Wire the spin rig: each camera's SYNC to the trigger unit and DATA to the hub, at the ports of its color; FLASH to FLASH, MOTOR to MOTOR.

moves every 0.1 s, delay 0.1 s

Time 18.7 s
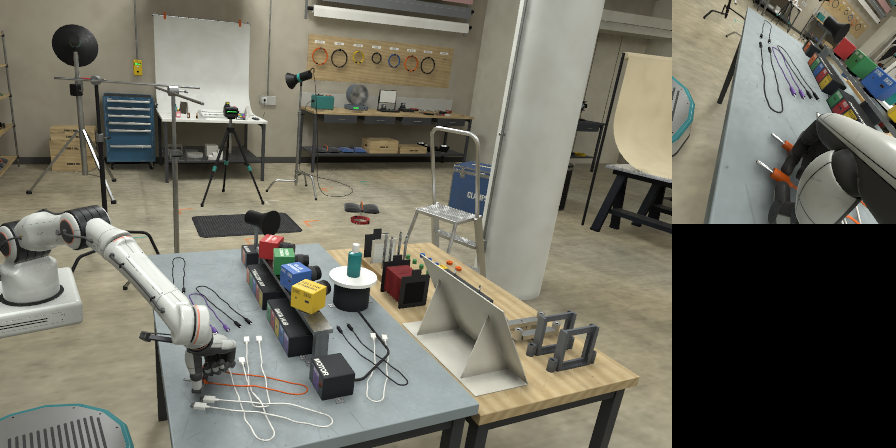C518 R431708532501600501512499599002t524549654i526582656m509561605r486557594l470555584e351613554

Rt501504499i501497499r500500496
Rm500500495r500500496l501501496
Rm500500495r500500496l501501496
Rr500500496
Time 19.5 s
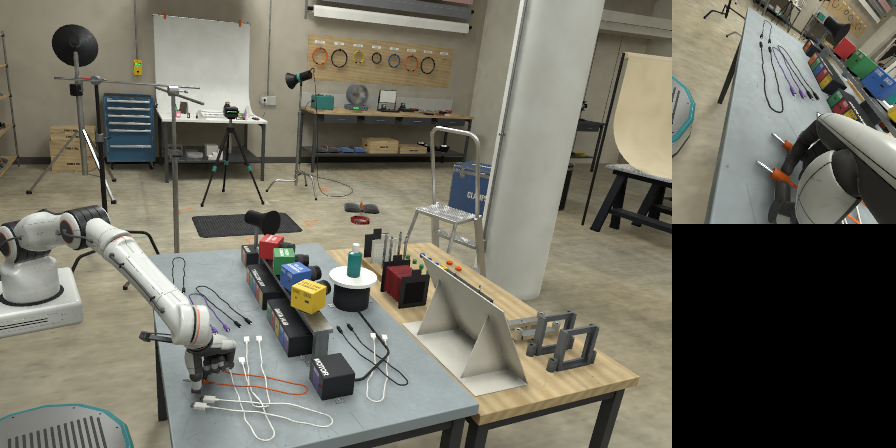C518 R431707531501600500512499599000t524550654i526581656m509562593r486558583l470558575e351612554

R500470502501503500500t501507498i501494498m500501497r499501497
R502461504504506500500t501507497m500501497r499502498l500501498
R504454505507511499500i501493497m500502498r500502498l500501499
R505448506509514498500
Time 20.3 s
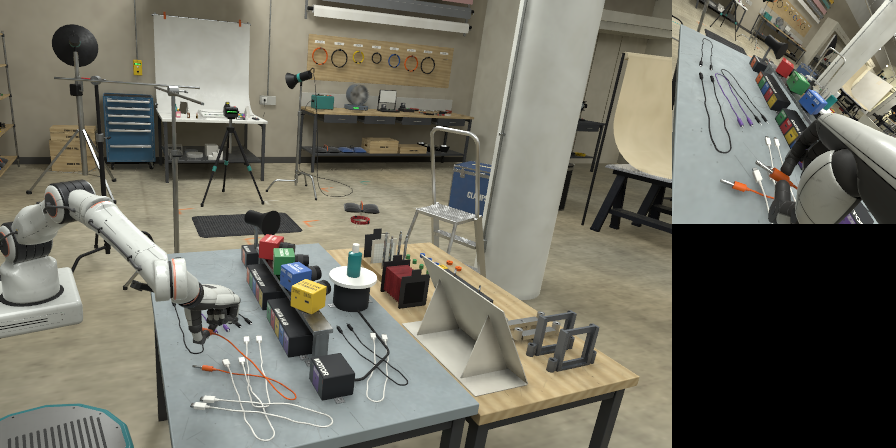C518 R436667537509598519542479588000t525551654i526581656m509564589r486560580l469559572e340594556

R504447508509515495500
R504448508508515494500
R504448508508515494500
R504447508508515494500
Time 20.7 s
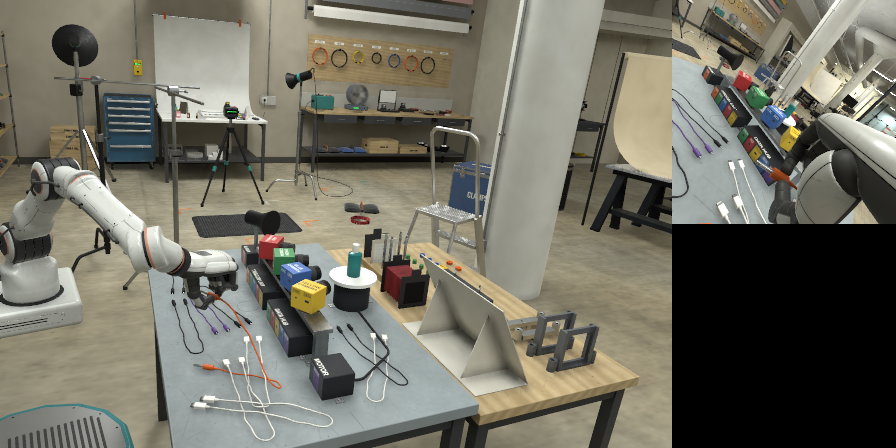C518 R439644540522594528559465573000t525551654i526581656m509564589r486560580l469559572e331581561

R504447508508515493500
R503447509507514492500
R503447509506515492500
R504447509506515492500
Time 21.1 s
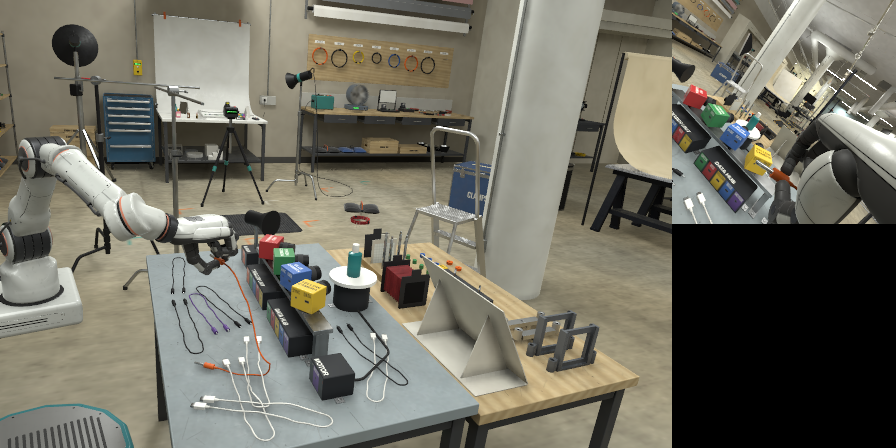C518 R442620544538587531568451554000t525551654i526581656m509564589r486560580l469559572e320570569

R504448510506514492500
R504448510505512491500
R504448510504511491500
R505448510504510491500
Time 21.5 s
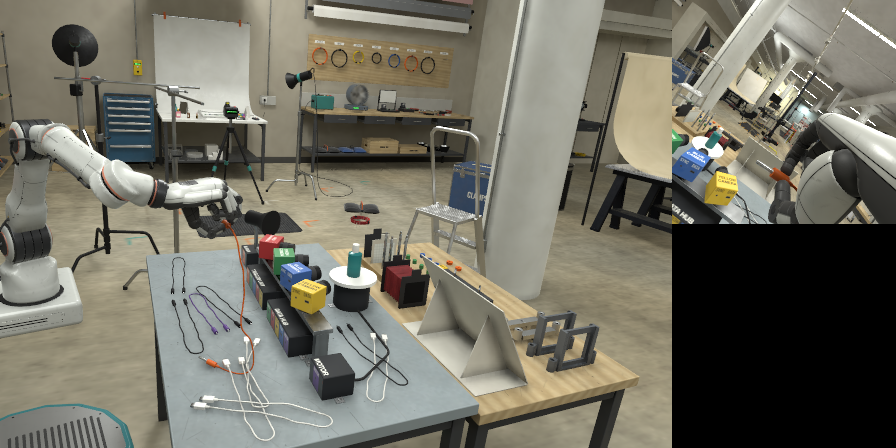C518 R445597547554579529570439536000t525551654i526581656m509564589r486560580l469559572e310562579

R506447511504508490500
R506448510504505490500
R506448509504503490500
R506449509504502490500
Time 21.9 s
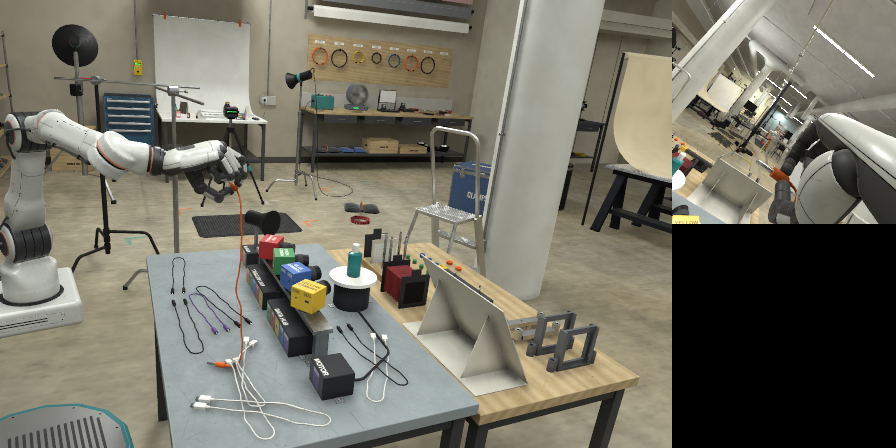C518 R448574551567569528564428526000t525551654i526581656m509564589r486560580l469559572e306560583

R507448510504501490500
R506448508503501491500
R505446507503500493500
R502446505502500495500
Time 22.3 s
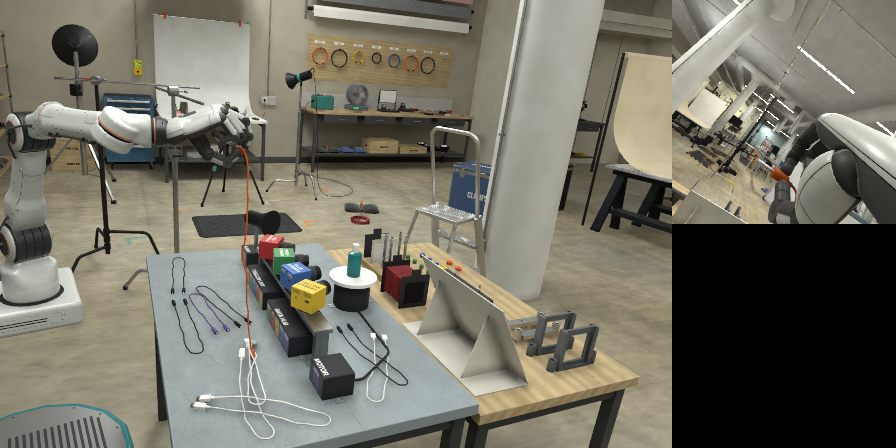C518 R452550555574559531555420522000t525551654i526581656m509564589r486560580l469559572e307560583

R500447504
R496456508
R493473514
R493487514
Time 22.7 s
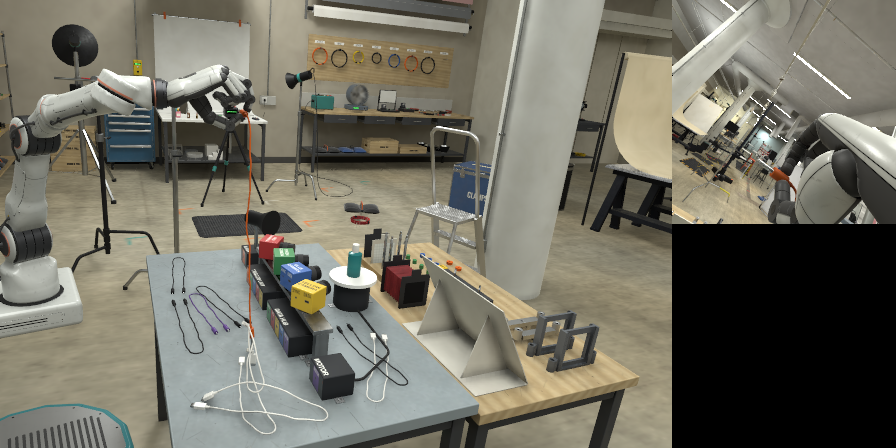C518 R451533558575558531554419522000t525551654i526581656m509564589r486560580l469559572e310561582

R496495507
hold
hold
hold
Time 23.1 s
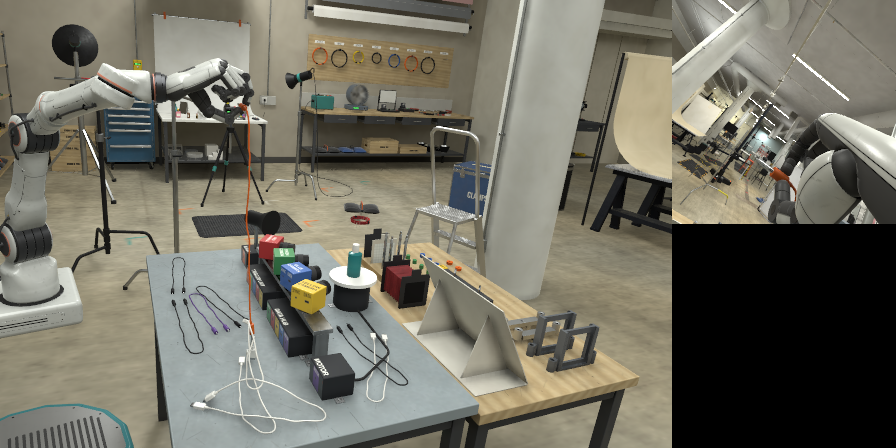C518 R451532560576557531553418522000t525551654i526581656m509564589r486560580l469559572e308560583

R498499501
hold
hold
hold
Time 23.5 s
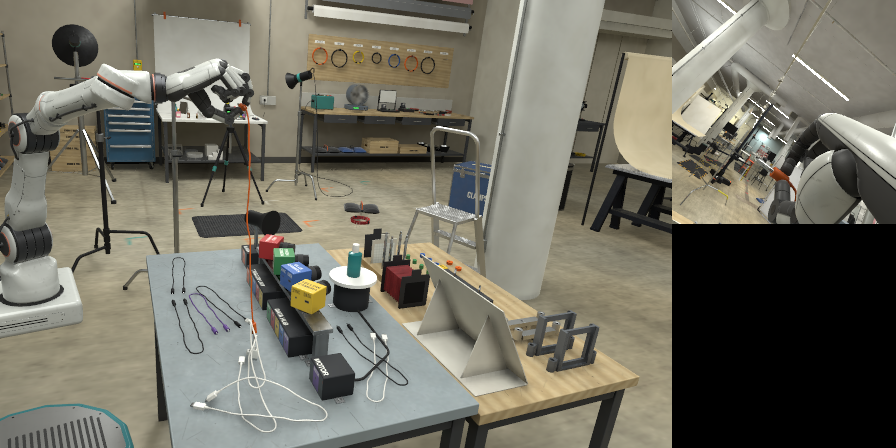C518 R450532560576557531553418522000t525551654i526581656m509564589r486560580l469559572e308560583

hold
hold
hold
hold
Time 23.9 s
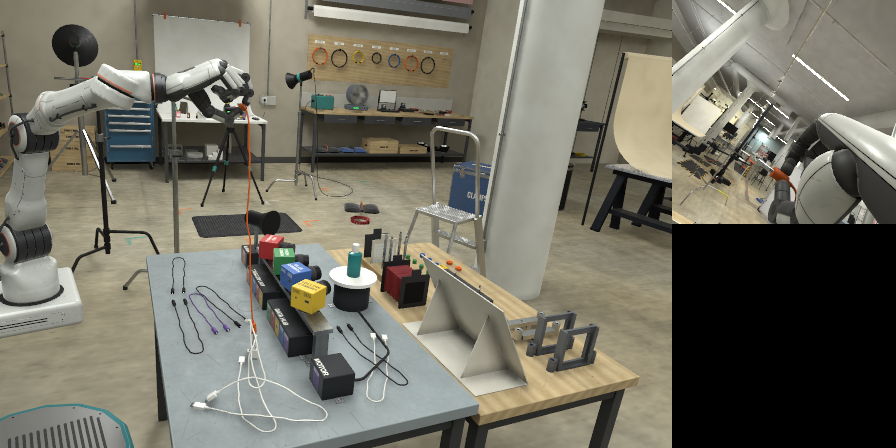C518 R450532560576557531553418522000t525551654i526581656m509564589r486560580l469559572e308560583

hold
hold
hold
hold
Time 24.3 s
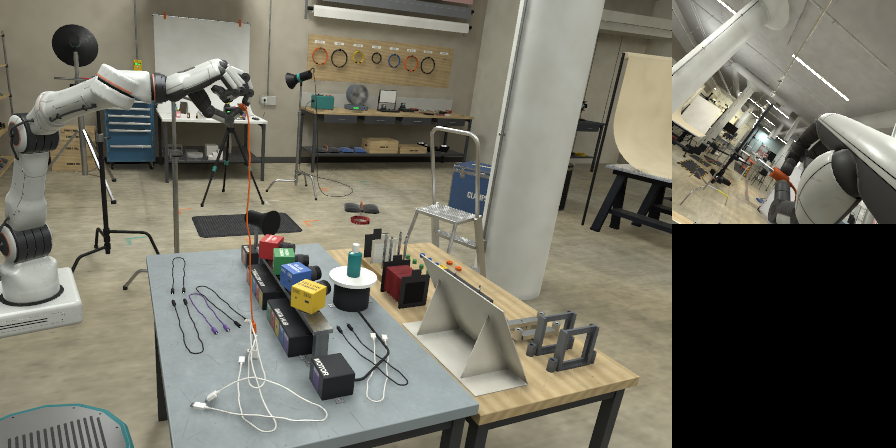C518 R450532560576557531553418522000t525551654i526581656m509564589r486560580l469559572e308560583

hold
hold
R498510502
R498521503
R498527504
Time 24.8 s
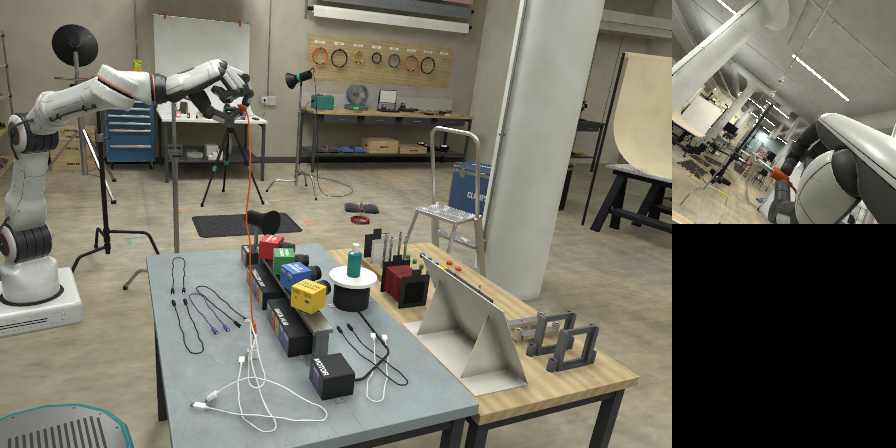C518 R450535560576557531553418522000t525551654i526581656m509564589r486560580l469559572e306559585

R498530504
R498532504
R497532504
R493529502
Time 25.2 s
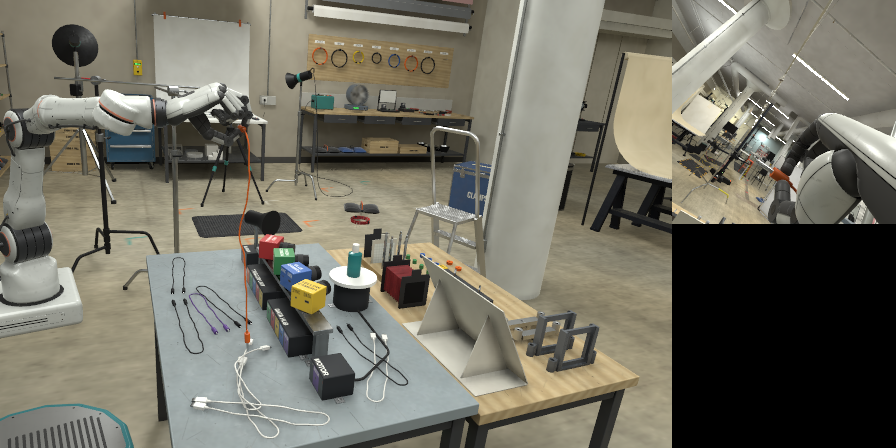C518 R450548561576557531553418521000t525551654i526581656m509564589r486560580l469559572e302558588

R489526500
R484521498
R481517495
R479513494
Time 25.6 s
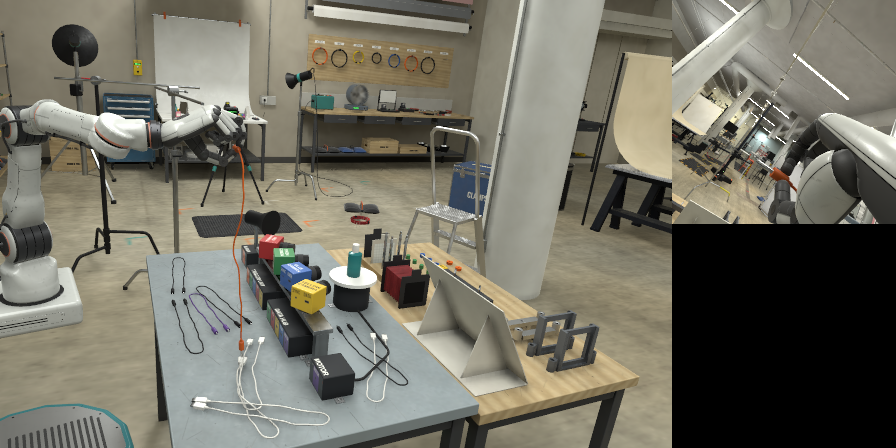C518 R445559561577556531552417521000t525551654i526581656m509564589r486560580l469559572e297556591

R479513495
R478513495
R479513494
R480513494
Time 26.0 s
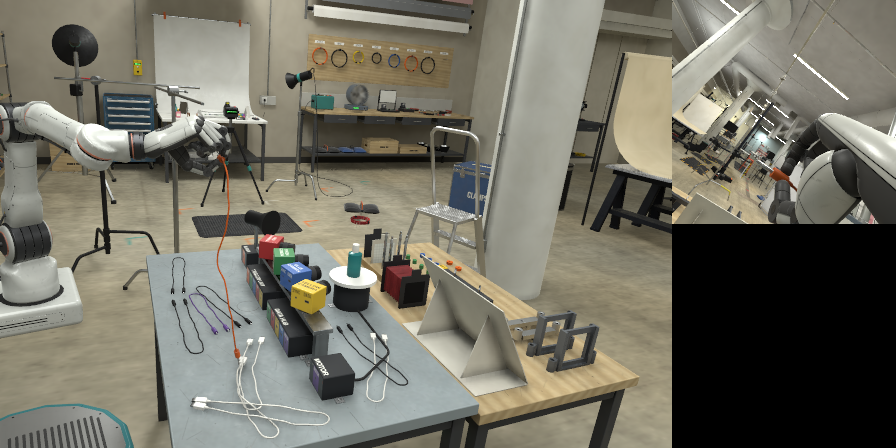C518 R436565559577556530552417521000t525551654i526581656m509564589r486560580l469559572e292555594

R483510496
R490506498
Rt501506498i501492496r499501499
hold
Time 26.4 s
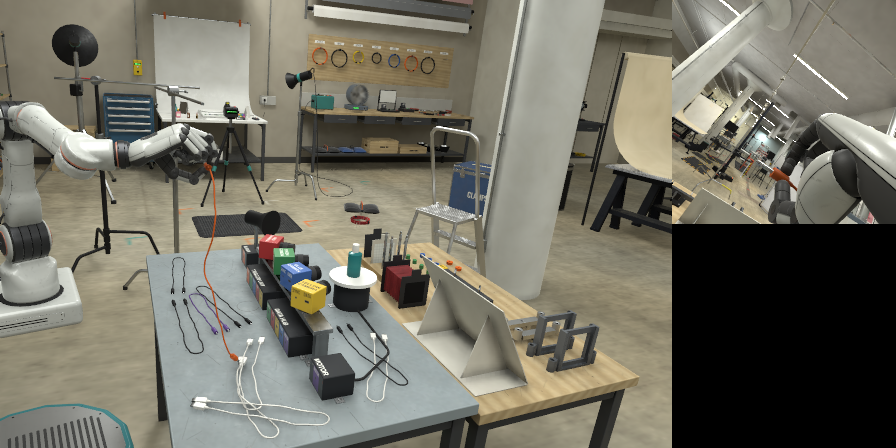C518 R430569557577557531552418521000t525551654i526581656m509564589r486560580l469559572e290555595

hold
hold
hold
hold
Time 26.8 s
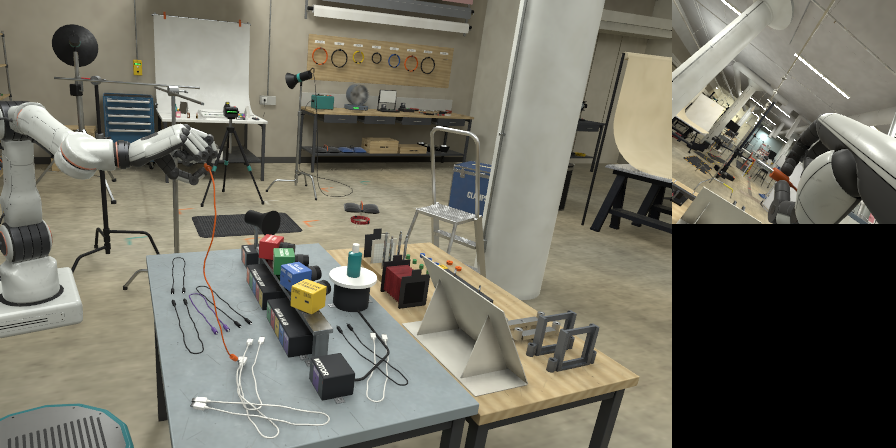C518 R430569557576557531553418522001t525550655i526580656m509564589r485561579l469559572e290555595

R499498501
hold
hold
hold
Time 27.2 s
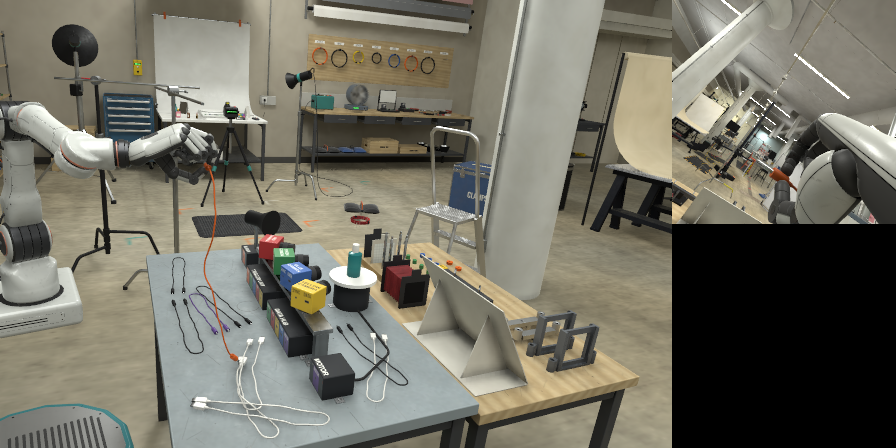C518 R430569557576557531553418522001t525550655i526580656m509564589r485561579l469559572e290555595

hold
R499492501498500504500
R500484502497500508500
R501477503495500511500
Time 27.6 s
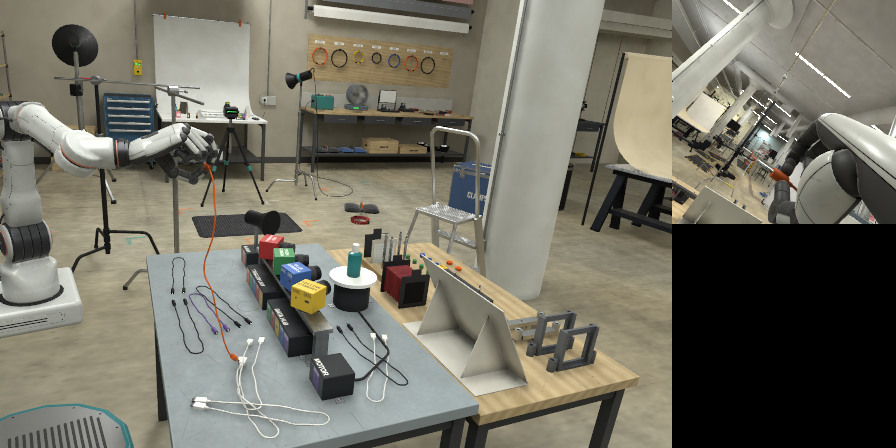C518 R430567557574561530556421523001t525550655i526580656m509564589r485561579l469559572e290555595

R501475502494500513500
R501473503493500513500
R501473503493500513500
R501473503493500513500
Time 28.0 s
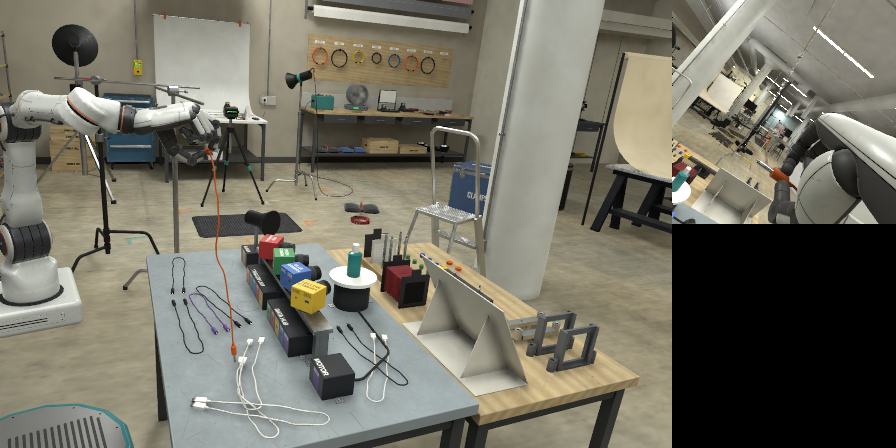C518 R430557558559577525571436529001t525550655i526580656m509564589r485561579l469559572e296556591

R501474503494500513500
R500477503495501511500
R500480504495500509500
R499482505495500508500
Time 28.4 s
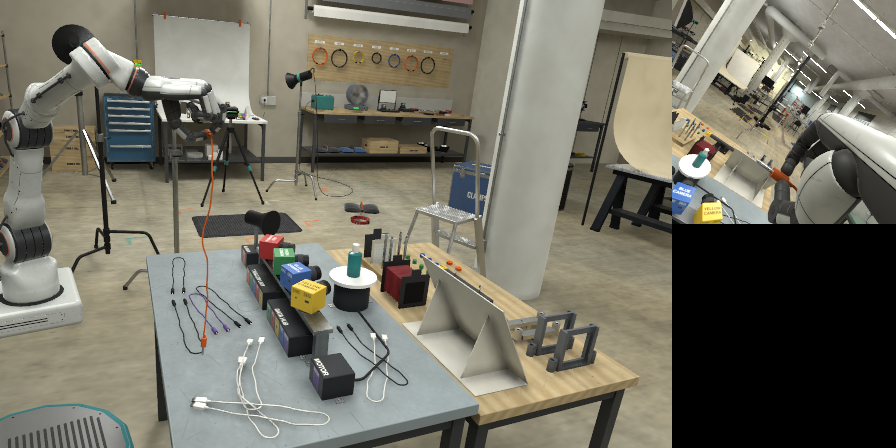C518 R429548559543588518582453533001t525550655i526580656m509564589r485561579l469559572e307560583

R498485506496500507500
R497486507497500505500
R496488508498500504500
R493492512
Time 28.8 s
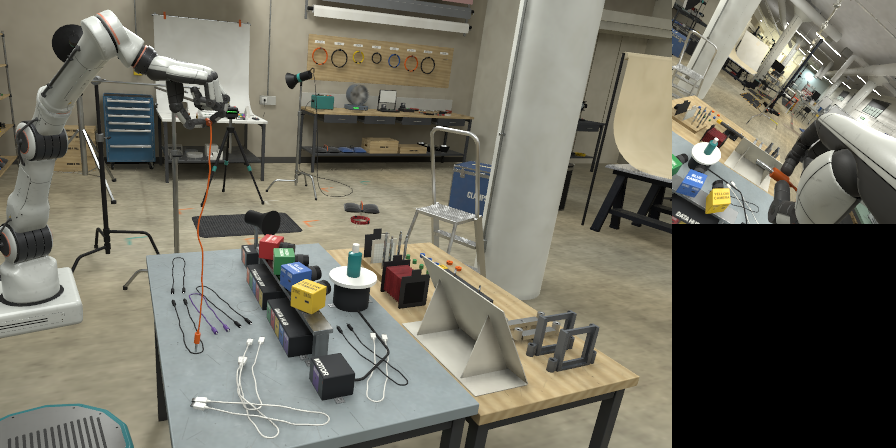C518 R428542561534593513586464535001t525550655i526580656m509564589r485561579l469559572e320566577

R490496516
R485495521500499500500
R484495522
R484496524
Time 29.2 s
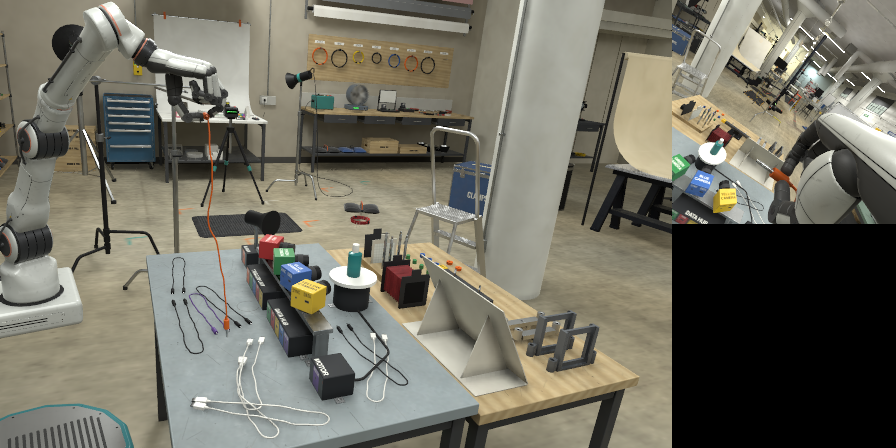C518 R424540568532594513587465536001t525550655i526580656m509564589r485561579l469559572e311561584

R482496528
R479496531
R478496533
R476495537
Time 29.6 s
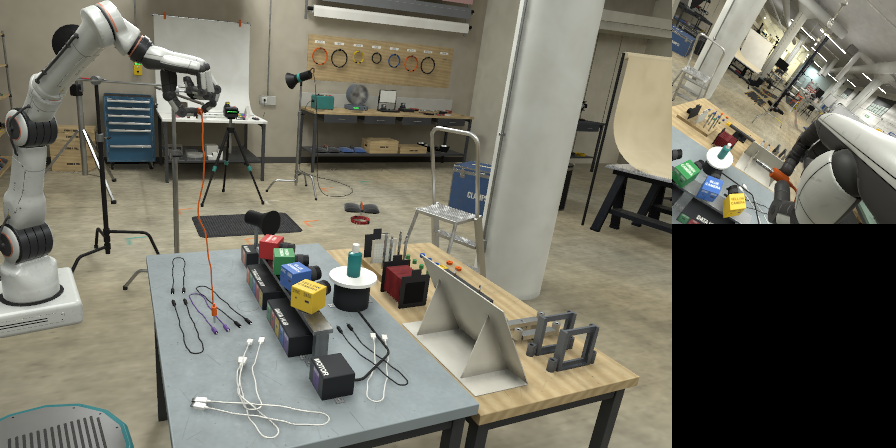C518 R417539580532594513587465535001t525550655i526580656m509564589r485561579l469559572e298556594

R475495539
R473496541
R471496543
R470496545
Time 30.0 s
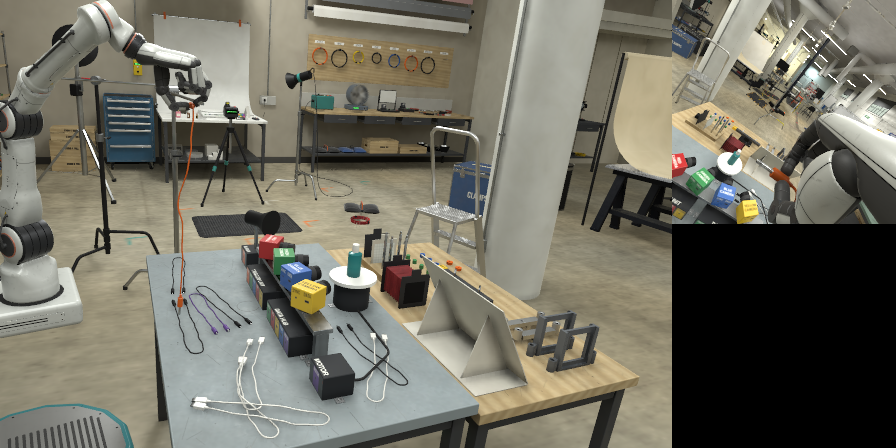C518 R407538598532594513587465535001t525550655i526580656m509564589r485561579l469559572e282555602

R470496546
R470496547
R470495546
R470495546
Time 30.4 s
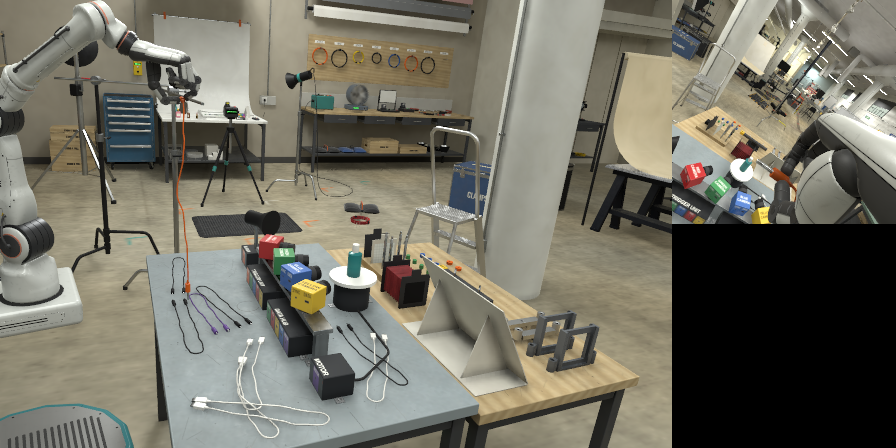C518 R394536619532594512587465535001t525550655i526580656m509564589r485561579l469559572e268556603

R471496546
R472497545
R473496543
R473497541
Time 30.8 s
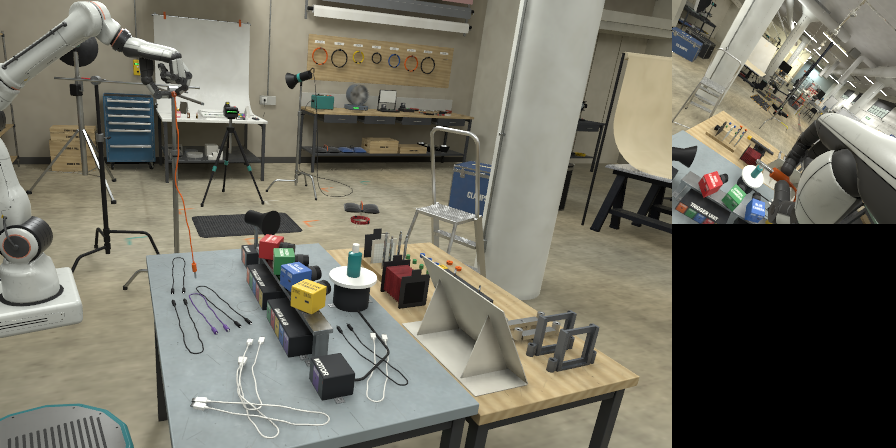C518 R382535639533594512587465535001t525550655i526580656m509564589r485561579l469559572e262557595

R474498540
R476499539
R477499537
R479500534
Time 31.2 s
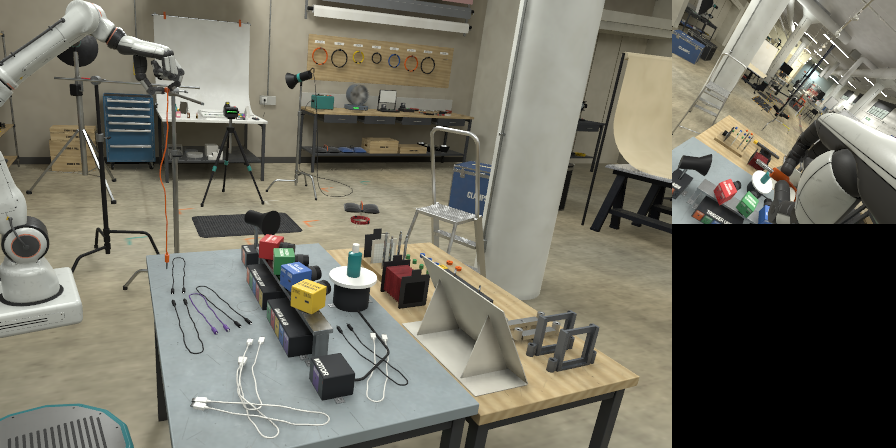C518 R372534657533594512587465535001t525550655i526580656m509564589r485561579l469559572e266557588

R481500531
R483500527
R484500524
R486500521
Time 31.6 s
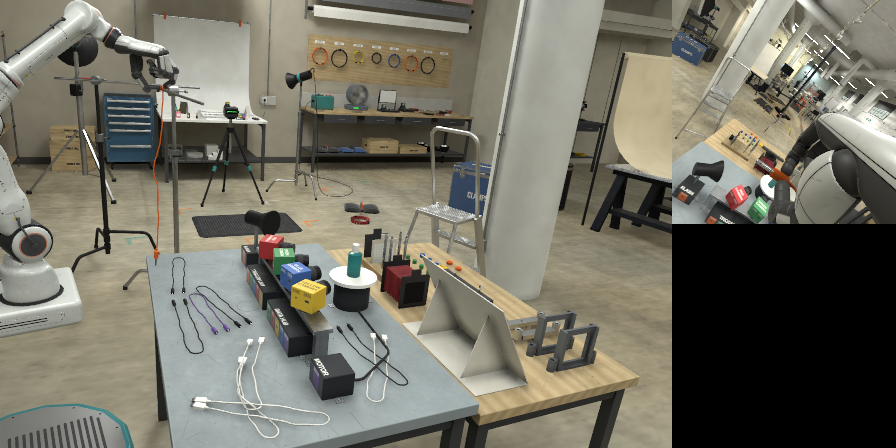C518 R364534670533594513587465535001t525550655i526580656m509564589r485561579l469559572e272557586

R489500518
R491500514
R493500511
R494500509
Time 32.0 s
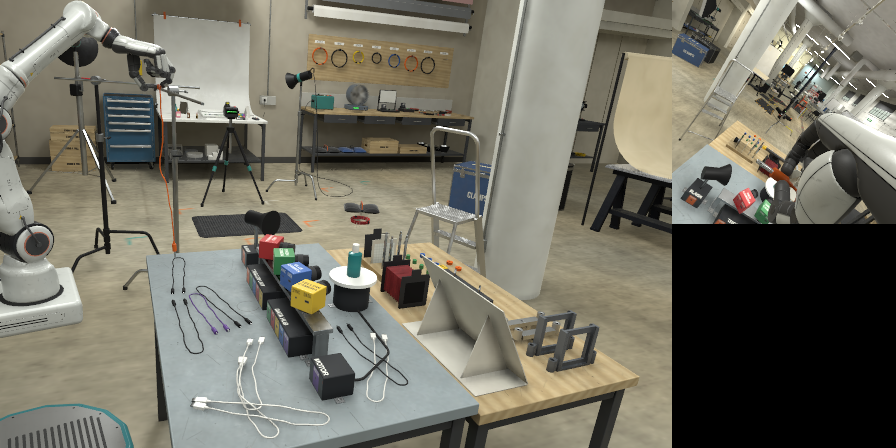C518 R360534678532594513587465535001t525550655i526580656m509564589r485561579l469559572e275556588

R496499506
R498499502
hold
hold
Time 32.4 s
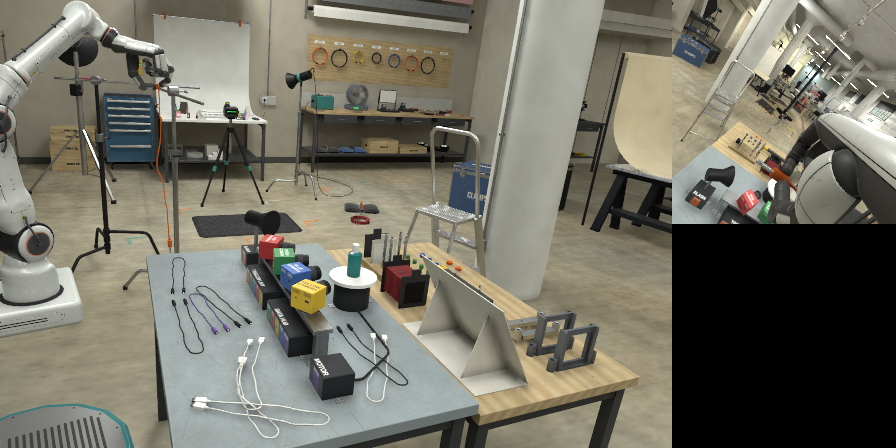C518 R358534680532594513587465535001t525550655i526580656m509564589r485561579l469559572e276556589

hold
hold
R501500498
R501501498
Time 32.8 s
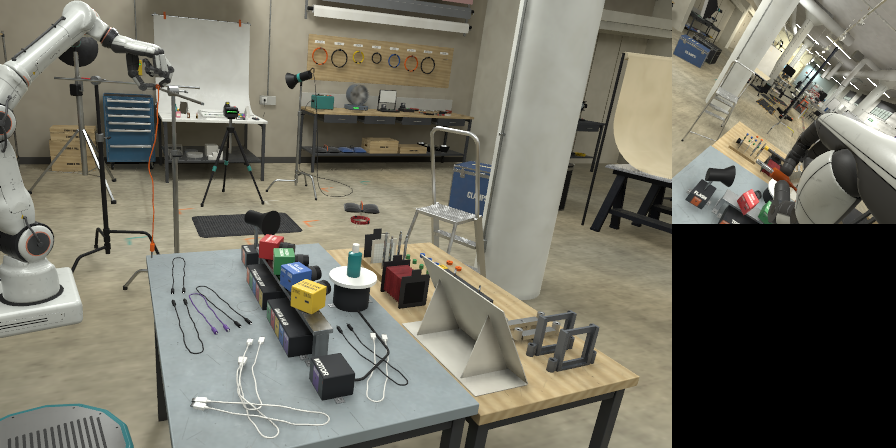C518 R358534680532594513587466535001t525550655i526580656m509564589r485561579l469559572e276556589

hold
hold
R501499499
hold
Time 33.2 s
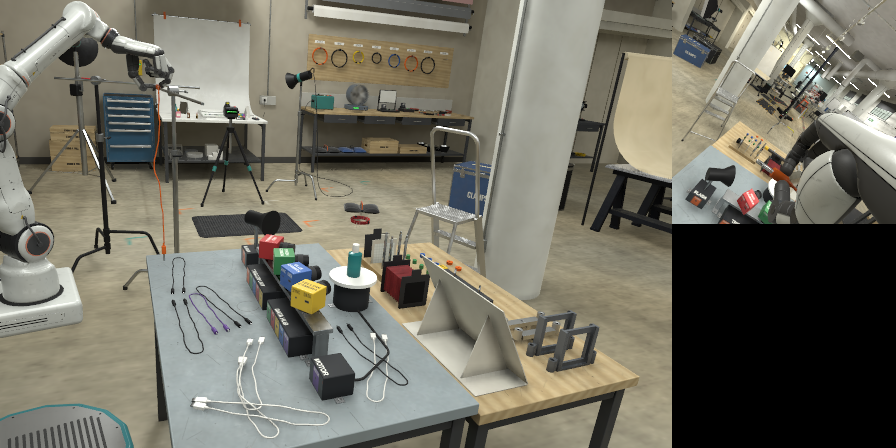C518 R359535680532594513587466535001t525550655i526580656m509564589r485561579l469559572e276556588

B502500498
B512500492
B528500482
B542499473
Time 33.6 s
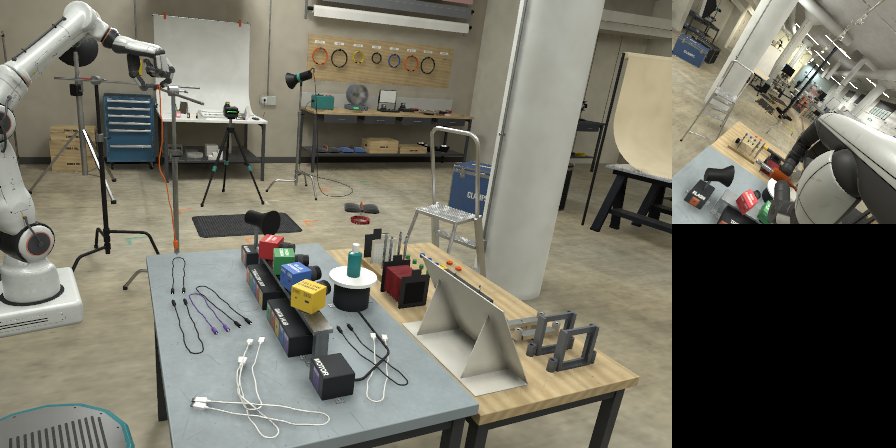C518 R362534679533594513587465533001t525550655i526580656m509564589r485561579l469559572e280556591

Rt500507498 B551499467
B555499464
B552499465
B545499470
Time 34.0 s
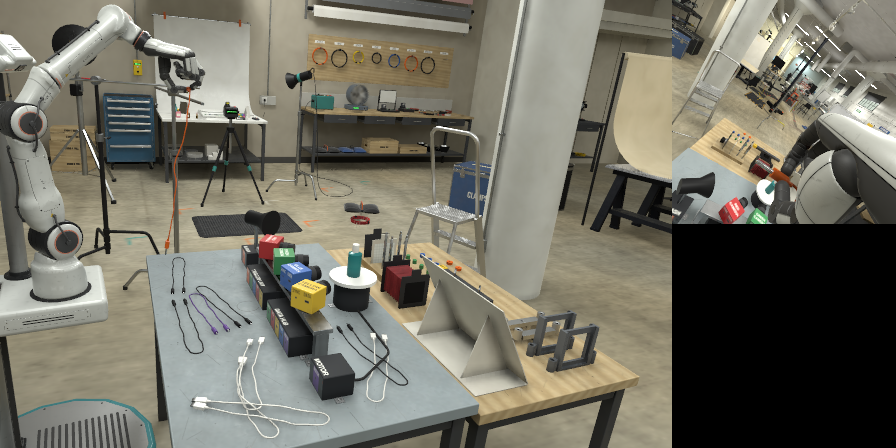C518 R391535681533594509591466525001t525550655i526580656m509564589r485561579l469559572e300556601

B532499479
B517500488
hold
hold
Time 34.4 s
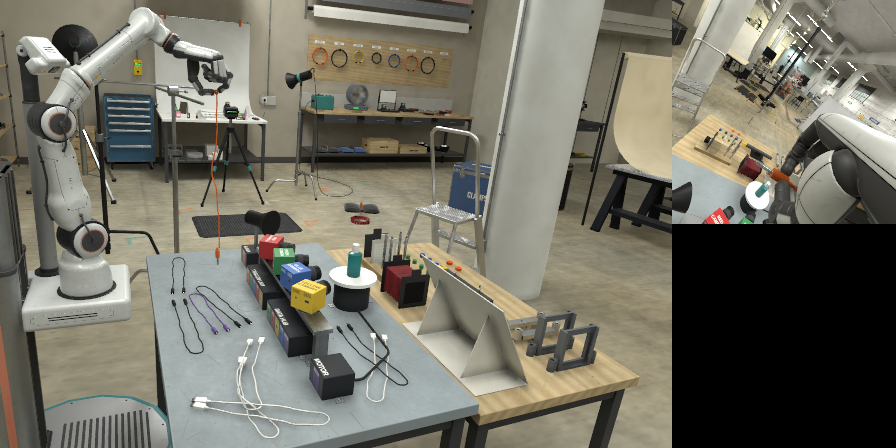C518 R406535681533594507592466520001t524550655i526580656m509564589r485561579l469559572e308556605

hold
hold
hold
hold
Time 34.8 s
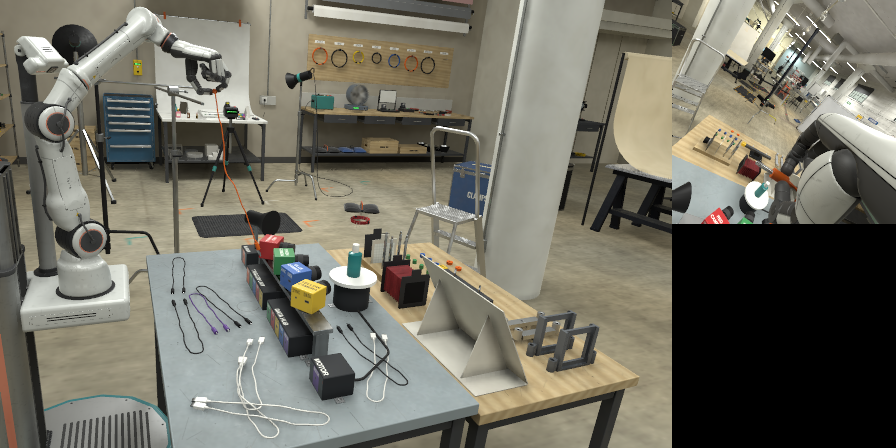C518 R405535681534594507592466520001t524550655i526580656m509564589r485561579l469559572e308556605

hold
hold
R497499509500502500500
R494500518500505500500
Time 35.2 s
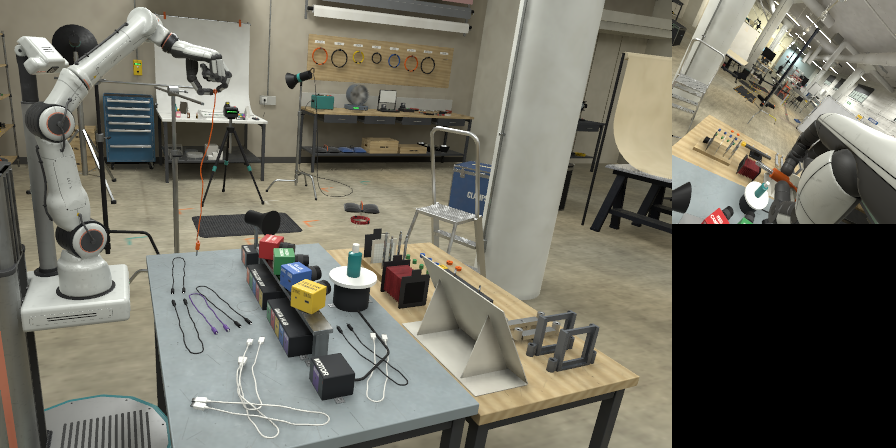C518 R405535681534594507592466519001t524550655i526580656m509564589r485561579l469559572e309556606

R492501525500506500500
R492500526500506500500
R492500526500506500500
R492500526500506501500
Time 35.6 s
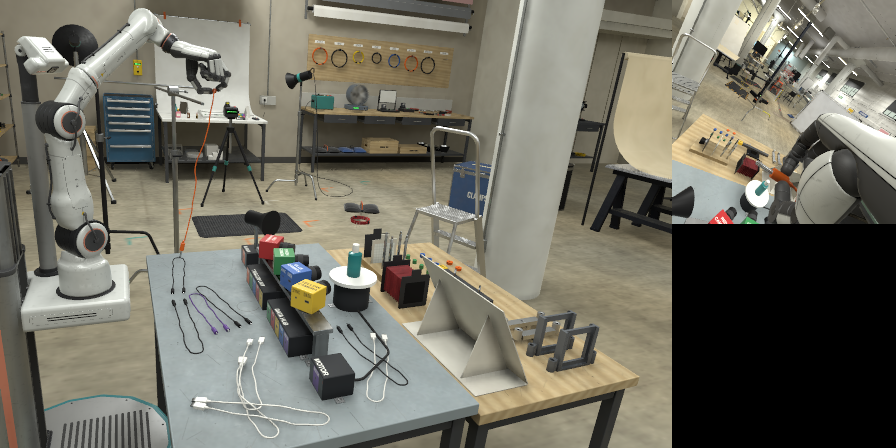C518 R402535691535594504593465511001t524550655i526580656m509564589r485561579l469559572e315555613

R491500525500506501500
R491500526500506501500
R492500526500506500500
R492500525500506500500
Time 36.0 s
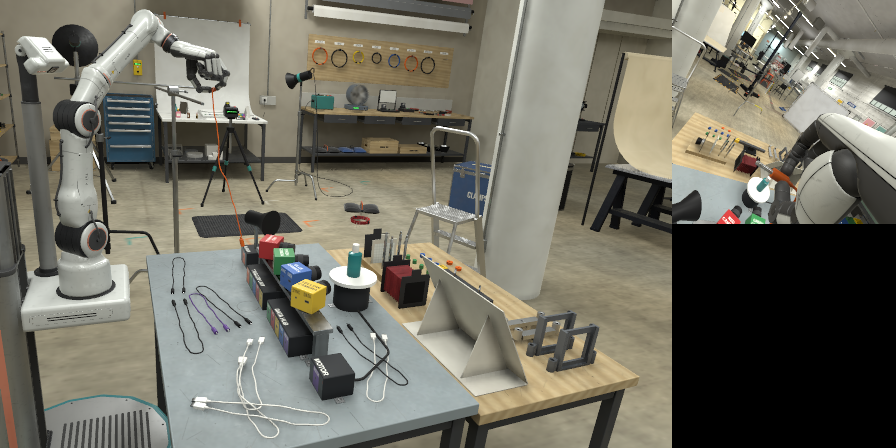C518 R399535703534594501594466502001t524550655i526580656m509564589r485561579l469559572e320555626

R491501526500507501500
R491504527499507501500
R492513528499507500500
R492522525500506500500
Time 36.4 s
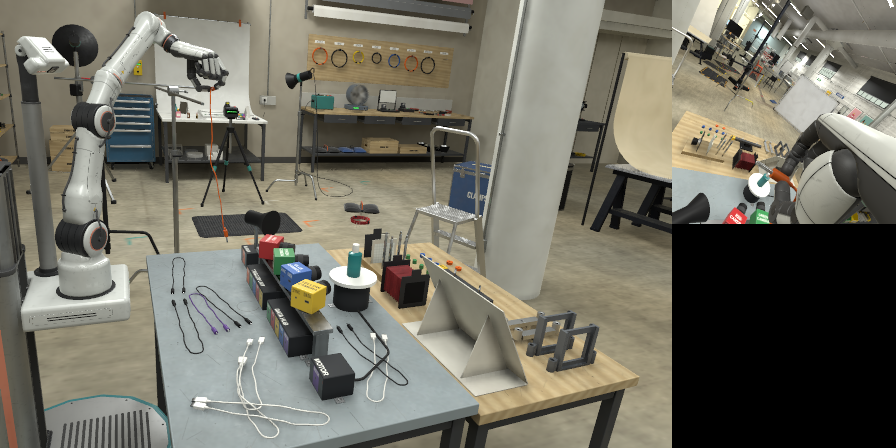C518 R395536715534594498594466492001t524550655i526580656m509564589r485561579l469559572e324559643

R494530514500504500500
R497534502
R496536495
R488537488
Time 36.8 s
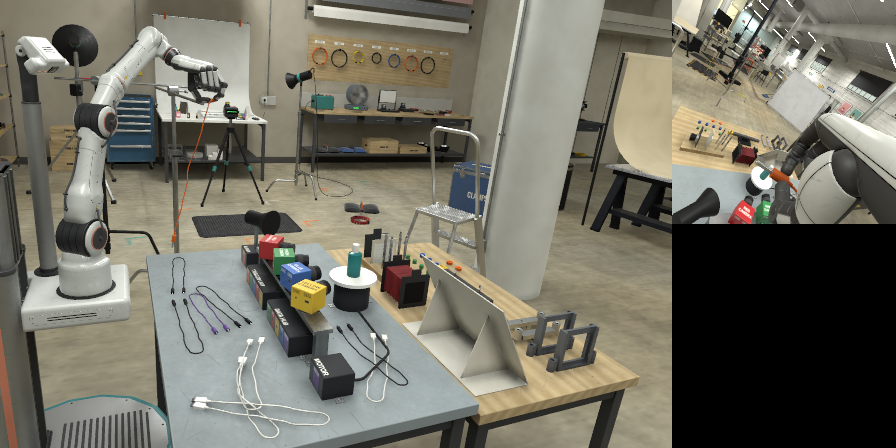C518 R393550721535594495593465487001t524550655i526580656m509564589r485561579l469559572e321557636

R480538481
R476539475
R474540474
R474541474
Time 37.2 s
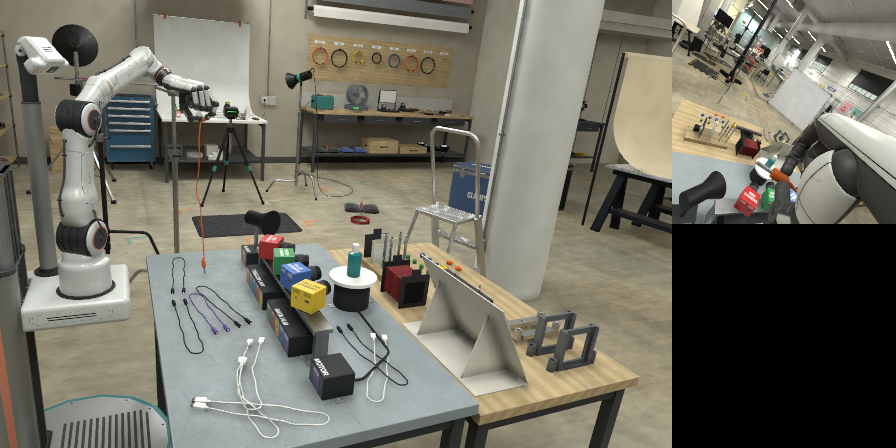C518 R385567713535594496593465487001t524550655i526580656m509564589r485561579l469559572e317555616

R474541474499500502500
R474541474
R475540474
R475540474
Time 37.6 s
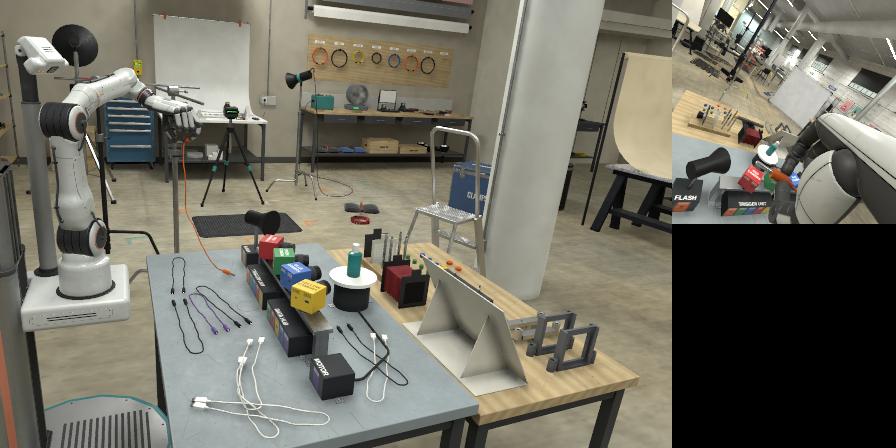C518 R372586702535594497593465487001t524550655i526580656m509564589r485561579l469559572e317556601

R475539475
R480532479
R486523484
R492512492t501508496i501494497
